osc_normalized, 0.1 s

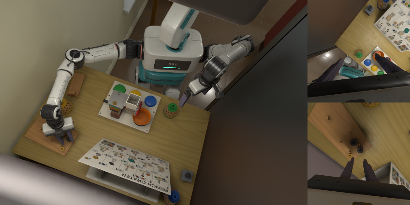R 543 -556 83, 25 5 -97, -31 95 -3, 36. L 400 60 359, 0 0 -100, 50 -87 0, 128. Base. Camera 790 -242 1171, -40 13 -91, 2 99 13

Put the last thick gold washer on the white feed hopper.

[0.053, -0.071, -0.058, 0.012, -0.021, -0.054, 0.43, 0.000, 0.000, 0.000, 0.000, 0.000, 0.000, -1.00, 0.000, 0.000, 0.000]
